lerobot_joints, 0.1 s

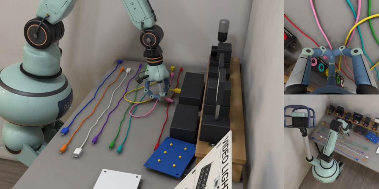R joints 2 19 120 2 20 -118, 428 -15 22, 17 0 -98, -41 91 -7, 0, tips 0 -5 132, 7 6 133, -6 4 132. Torso joints 180. Base. Camera 602 -1222 652, -18 88 -45, 98 22 3
{"j1.pos": 2.0, "j2.pos": 19.0, "j3.pos": 120.5, "j4.pos": 1.9, "j5.pos": 19.8, "j6.pos": -118.0, "grip.pos": 0, "thumb_x.pos": 0.0, "thumb_y.pos": -5.1, "thumb_z.pos": 132.2, "index_x.pos": 6.8, "index_y.pos": 6.1, "index_z.pos": 132.7, "middle_x.pos": -5.6, "middle_y.pos": 3.7, "middle_z.pos": 131.8, "t1.pos": 180.2, "forward.pos": 0.0, "left.pos": 0.0, "turn_left.pos": 0.0}

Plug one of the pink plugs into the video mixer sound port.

{"j1.pos": 2.0, "j2.pos": 18.8, "j3.pos": 120.9, "j4.pos": 1.9, "j5.pos": 19.7, "j6.pos": -118.0, "grip.pos": 25, "thumb_x.pos": 0.0, "thumb_y.pos": 20.7, "thumb_z.pos": 104.5, "index_x.pos": -24.5, "index_y.pos": -14.0, "index_z.pos": 87.8, "middle_x.pos": 24.6, "middle_y.pos": -14.9, "middle_z.pos": 88.3, "t1.pos": 180.2, "forward.pos": 0.1, "left.pos": 0.0, "turn_left.pos": 0.0}
